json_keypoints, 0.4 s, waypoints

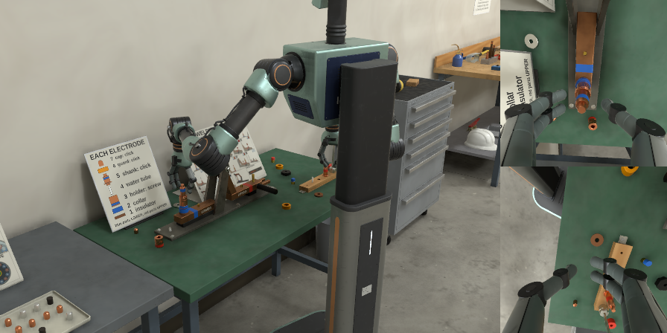R 292 -229 148, -1 0 -100, 87 50 -1, 19, tips 0 -18 146, 12 18 147, -12 17 147. L 383 418 167, 2 1 -100, -97 -26 -2, 51, tips 0 35 145, 12 -33 146, -12 -34 146. Base. Camera -1251 1205 940, 78 -52 -36, -56 -83 -1
{"right": {"points": [293.2, -229.0, 267.8, 275.7, -238.6, 147.9, 309.1, -219.3, 147.7], "thumb": [0.0, -18.2, 145.8], "index": [11.5, 17.6, 146.9], "middle": [-11.5, 17.4, 146.6]}, "left": {"points": [380.9, 417.3, 286.6, 348.6, 408.9, 166.0, 417.2, 427.2, 167.3], "thumb": [0.0, 34.6, 145.1], "index": [11.5, -32.9, 146.2], "middle": [-11.5, -34.2, 146.1]}, "base": [0.0, 0.0, 0.000]}

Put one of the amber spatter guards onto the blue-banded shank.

{"right": {"points": [292.9, -229.0, 268.0, 275.7, -238.4, 148.1, 308.8, -219.2, 147.9], "thumb": [0.0, -18.3, 145.8], "index": [11.5, 18.3, 146.9], "middle": [-11.5, 17.5, 146.5]}, "left": {"points": [381.2, 417.3, 300.1, 348.1, 408.6, 179.5, 418.1, 427.4, 180.8], "thumb": [0.0, 35.4, 145.1], "index": [11.5, -34.0, 146.2], "middle": [-11.5, -34.7, 146.1]}}
